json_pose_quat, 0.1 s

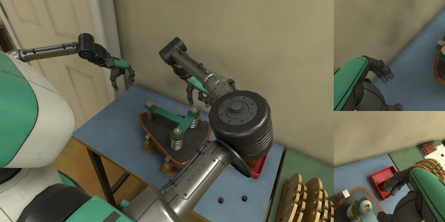R 581 -124 1027, -1 1 -100, 50 -87 -1, 39, tips 16 20 124, 24 73 125, 7 74 125, -10 40 61, -22 40 56. L 543 194 998, 0 0 -100, -97 23 0, 50, tips 15 -14 124, 24 -79 126, 7 -79 125, -10 -40 66, -22 -39 60. Base. Camera 37 -315 1514, 63 37 -69, 53 -85 2
{"right": {"position": [0.581, -0.124, 1.027], "rotation": [0.005, -0.966, -0.257, 0.006], "gripper": 0.039, "thumb": [0.016, 0.020, 0.124], "index": [0.024, 0.073, 0.125], "middle": [0.007, 0.074, 0.125], "ring": [-0.010, 0.040, 0.061], "little": [-0.022, 0.040, 0.056]}, "left": {"position": [0.543, 0.194, 0.998], "rotation": [0.003, -0.621, 0.784, 0.000], "gripper": 0.050, "thumb": [0.015, -0.014, 0.124], "index": [0.024, -0.079, 0.126], "middle": [0.007, -0.079, 0.125], "ring": [-0.010, -0.040, 0.066], "little": [-0.022, -0.039, 0.060]}, "base": [0.000, 0.000, 0.000]}

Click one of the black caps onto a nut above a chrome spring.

{"right": {"position": [0.579, -0.131, 1.014], "rotation": [0.004, -0.946, -0.325, 0.005], "thumb": [0.015, 0.020, 0.124], "index": [0.024, 0.074, 0.125], "middle": [0.006, 0.074, 0.125], "ring": [-0.010, 0.040, 0.065], "little": [-0.021, 0.039, 0.059]}, "left": {"index": [0.024, -0.079, 0.125], "ring": [-0.010, -0.040, 0.065], "little": [-0.021, -0.039, 0.060]}}
